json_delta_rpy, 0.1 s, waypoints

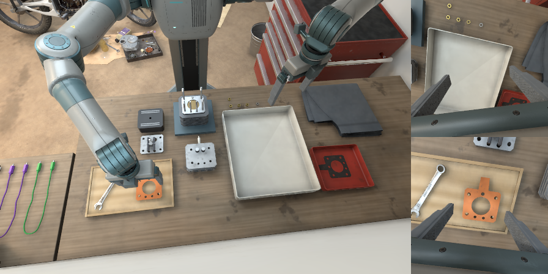R 776 -226 87, 0 0 -100, 1 100 0, 111. L 560 310 237, 0 0 -100, -34 94 0, 128. Base. Camera 973 -44 813, -43 7 -90, 12 99 2

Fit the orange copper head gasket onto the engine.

{"right": {"position": {"x": 0.8, "y": 2.8, "z": -22.8}, "rotation": {"roll": 0.2, "pitch": 0.0, "yaw": -0.9}}, "left": {"position": {"x": 0.0, "y": 0.1, "z": 0.0}, "rotation": {"roll": 0.3, "pitch": 0.0, "yaw": 0.2}}, "base": {"forward": -0.1, "left": -0.2, "turn_left": 0.0}}
